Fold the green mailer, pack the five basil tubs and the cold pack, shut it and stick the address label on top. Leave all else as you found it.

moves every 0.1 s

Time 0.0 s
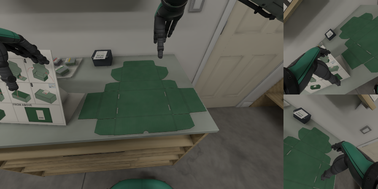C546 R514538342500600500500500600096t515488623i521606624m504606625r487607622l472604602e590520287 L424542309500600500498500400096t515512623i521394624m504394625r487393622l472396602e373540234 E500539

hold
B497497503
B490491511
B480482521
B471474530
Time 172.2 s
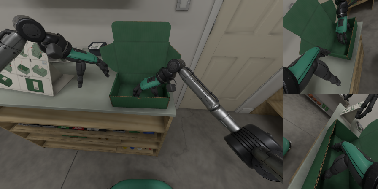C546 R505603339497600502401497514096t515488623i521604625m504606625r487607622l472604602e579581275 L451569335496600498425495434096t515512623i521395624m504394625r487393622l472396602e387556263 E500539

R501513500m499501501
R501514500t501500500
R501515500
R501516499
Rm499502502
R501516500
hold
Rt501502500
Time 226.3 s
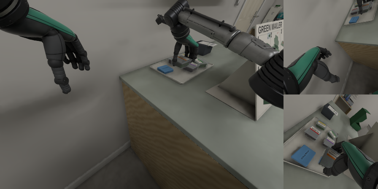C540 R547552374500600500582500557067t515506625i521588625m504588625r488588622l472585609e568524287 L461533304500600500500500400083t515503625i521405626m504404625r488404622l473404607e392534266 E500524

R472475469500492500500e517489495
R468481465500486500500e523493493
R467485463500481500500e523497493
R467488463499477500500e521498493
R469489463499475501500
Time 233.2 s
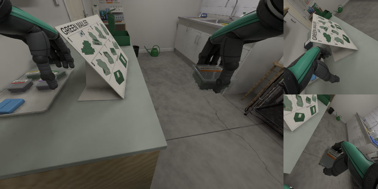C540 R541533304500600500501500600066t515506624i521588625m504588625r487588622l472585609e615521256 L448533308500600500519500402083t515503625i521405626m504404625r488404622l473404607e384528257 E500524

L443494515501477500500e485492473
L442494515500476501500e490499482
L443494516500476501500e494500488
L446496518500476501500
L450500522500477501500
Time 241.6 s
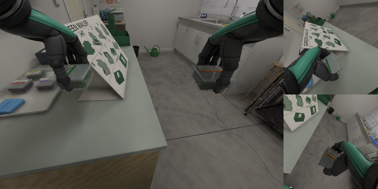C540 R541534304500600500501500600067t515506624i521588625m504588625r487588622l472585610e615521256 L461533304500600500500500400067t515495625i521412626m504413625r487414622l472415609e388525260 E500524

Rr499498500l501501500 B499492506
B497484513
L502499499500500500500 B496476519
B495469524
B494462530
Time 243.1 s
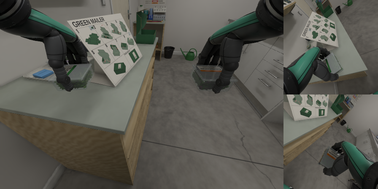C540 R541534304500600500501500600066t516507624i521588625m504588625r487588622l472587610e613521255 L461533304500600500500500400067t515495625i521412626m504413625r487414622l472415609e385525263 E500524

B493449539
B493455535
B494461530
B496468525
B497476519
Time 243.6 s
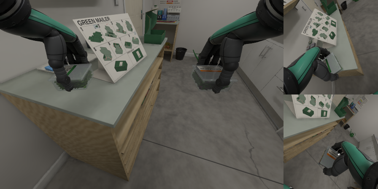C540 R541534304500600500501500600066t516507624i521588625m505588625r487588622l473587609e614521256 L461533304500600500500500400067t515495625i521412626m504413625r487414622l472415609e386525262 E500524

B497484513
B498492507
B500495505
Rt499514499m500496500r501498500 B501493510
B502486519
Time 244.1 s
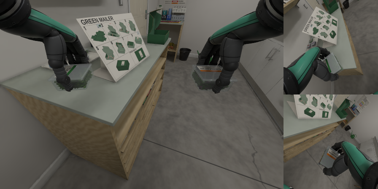C540 R541533304500600500501500600066t516507624i521588625m505588625r487588622l473587609e616521256 L461534304500600500500500400067t515495625i521412626m504413625r487414622l472415609e388525261 E500524

B504479528
B505472537
B506466545
B507461553
B509456561
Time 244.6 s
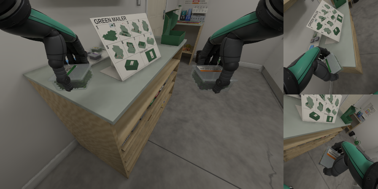C540 R541533304500600500501500600066t515507624i521588625m505588625r487588622l473587609e615521254 L461533304500600500500500400067t515495625i521412626m504413625r487414622l472415609e387525263 E500524

B510451567
B511446572
B512443577
B513441581
B514439583
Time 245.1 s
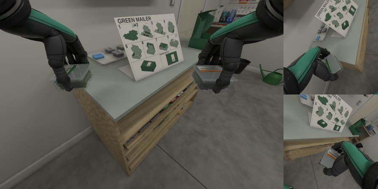C540 R541533304500600500501500600066t515507624i521588625m505588625r487588622l473587609e614521253 L461533304500600500500500400067t515495625i521412626m504413625r487414622l472415609e386525264 E500524

B514438584
B514438585
B513439584
B513440582
B512442578
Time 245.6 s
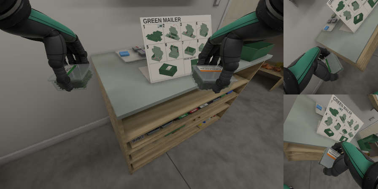C540 R541533304500600500501500600066t515507624i521588625m505588625r487588622l473587609e615521257 L461533304500600500500500400067t515495625i521412626m504413625r487414622l472415609e387525261 E500524

B511445574
B510449569
B510453564
B509458557
B507463550
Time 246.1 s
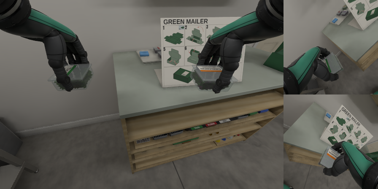C540 R541534304500600500501500600066t515507624i521588625m505588625r487588622l473587609e614521254 L461533304500600500500500400067t515495625i521412626m504413625r487414622l472415609e386525262 E500524

B505469541
B504476533
B503483523
B501490514
B500495505
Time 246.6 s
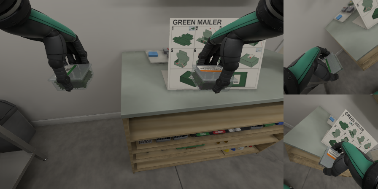C540 R541534304500600499501501600066t515507624i521588625m505588625r487588622l473587609e615521256 L461533304500600500500500400067t515495625i521412626m504413625r487414622l472415609e387525260 E500524

B500496501
B501494500
B501489501
B501484501
B501479501
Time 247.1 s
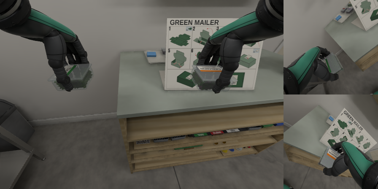C540 R541534304500600500501500600066t515507624i521588625m505588625r487588622l473587609e615521256 L461534304500600500500500400067t515495625i521412626m504413625r487414622l472415609e387525260 E500524

B501476501
B501471502
B502467503
B503462504
B503459503
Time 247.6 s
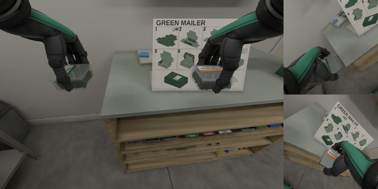C540 R541533304500600500501500600066t515507624i521588625m505588625r487588622l473587609e614521256 L461534304500600500500500400067t515495625i521412626m504413625r487414622l472415609e386525260 E500524

B502455503
B503451504
B503447505
B503445505
B503442504
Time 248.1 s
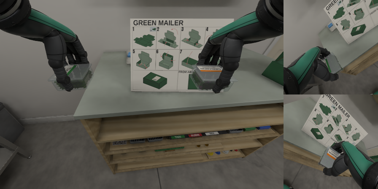C540 R541534304500600500501500600066t515507624i521588625m505588625r487588622l473587609e612521256 L461533304500600500500500400067t515495625i521412626m504413625r487414622l472415609e385525260 E500524

B504438505
B504436505
B504434505
B504431505
B504429506
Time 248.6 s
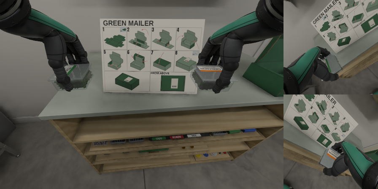C540 R541533304500600500501500600066t515507624i521588625m505588625r487588622l473587609e612521256 L461534304500600500500500400067t515495625i521412626m504413625r487414622l472415609e384525260 E500524

B505428506
B505427506
B505425506
B504425506
B504424506
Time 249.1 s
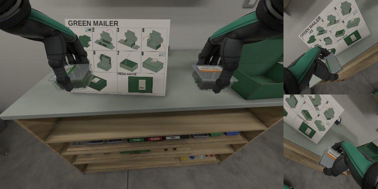C540 R541534304500600500501500600066t515507624i521588625m505588625r487588622l473587609e611521256 L461533304500600500500500400067t515495625i521412626m504413625r487414622l472415609e384525260 E500524

B505424506
B505423507
B505424507
B504424506
B504425505
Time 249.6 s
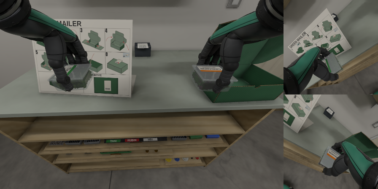C540 R541534304500600500501500600066t515507624i521588625m505588625r487588622l473587609e611521256 L461533304500600500500500400067t515495625i521412626m504413625r487414622l472415609e384525260 E500524

B504426506
B505428506
B505430506
B504431506
B504433505
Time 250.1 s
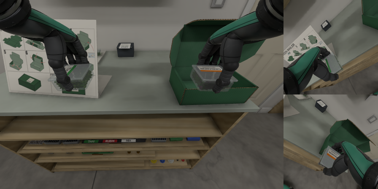C540 R541534304500600500501500600066t515507624i521588625m505588625r487588622l473587609e612521256 L461534304500600500500500400067t515495625i521412626m504413625r487414622l472415609e384525260 E500524

B504435505
B504438505
B503441505
B503444504
B503447504
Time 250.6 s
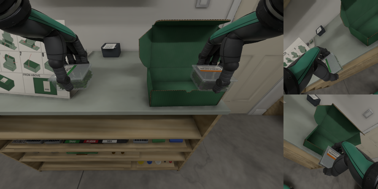C540 R541534304500600500501500600066t515507624i521588625m505588626r487588622l473587609e613521256 L461533304500600500500500400067t515495625i521412626m504413625r487414622l472415609e385525260 E500524

B503450504
B503454504
Rt500513500i501492501m499495500 Li499506500m501504499r501502499l501500500 B503458504
B502462503
B502466503
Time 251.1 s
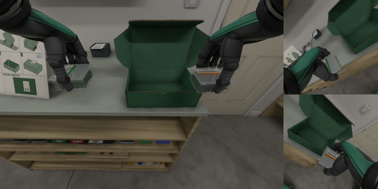C540 R541534304500600500501500600067t515506624i522588626m504588626r487588622l473587610e613521256 L461533304500600500500500400067t515495625i520412625m504413625r488414621l472415609e386525260 E500524

B502470502
B501474502
B501478502
B501483502
B501488501
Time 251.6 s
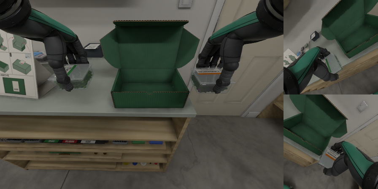C540 R541534304500600500501500600067t515506624i522588626m504588626r487588622l473587610e614521256 L461533304500600500500500400067t515495625i520413625m504413625r488414621l473415609e387525260 E500524

B500492500
hold
Rt501514500i500493500r499499500
hold
hold
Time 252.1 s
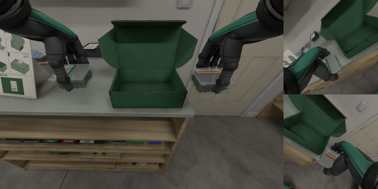C540 R541533304500600500501500600066t515506624i522588626m504588626r487588622l473587610e616521257 L461533304500600500500500400067t515495625i520413625m504413625r488414621l473415609e388525260 E500524

hold
hold
R505499500 L509502504
R511499501 L520505510500501500500
R520500503 L535509518e522494524
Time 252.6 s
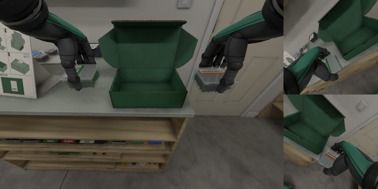C540 R544533304500600500501500600066t515507625i522588626m504588626r487588622l473587610e617522255 L466535307500600500499500400067t515495625i520413625m504413625r488414621l473415609e391525264 E500524

R527501504 L546511524500502500500e530487527
R530500504 L552512526
R529500503 L553513527501502500500
R523499502 L551512530
R516499502 L549511533
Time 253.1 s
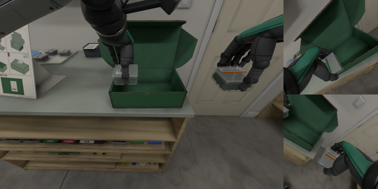C540 R557533306500600500501500600066t515507625i521588626m504588626r487588622l473587610e623526244 L492541322499600499497499400067t515495625i520413625m504413625r488414621l473415609e410521279 E500524

R508500501 L546510535e543498519
L541512535e541499515
L530518529e529504510
L519526521i500506500m500504500r499502500
L508534512
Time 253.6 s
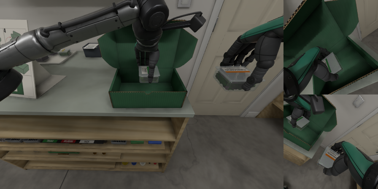C540 R558534306500600500501500600066t515507625i521588626m504588626r487588622l473587610e623526243 L508551337499600499497499400067t515495625i521413625m504413625r488414621l473415609e428522286 E500524

L502538507
R500499500500499500500 L500537503
R500499500 L500533502
L500525501
L500518500500501500500
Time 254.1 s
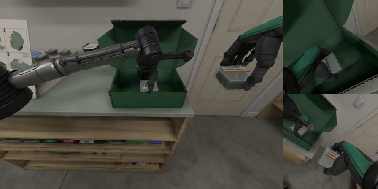C540 R558533306500600500500500600066t515507625i521588626m504588626r487588622l473587610e623526243 L509568338500600500497500400067t515495625i521413625m504413625r487414621l473415609e427531287 E500524

Ri499492499m500496499r501498500 L500511500
L500505500t500491500i500505500m500503500
Lt500497500i500502500m500501500r500501500
Lt500501500i500499500m500499500r500499500l500499500
L499500500t500501500i500498500r500498500l500498500
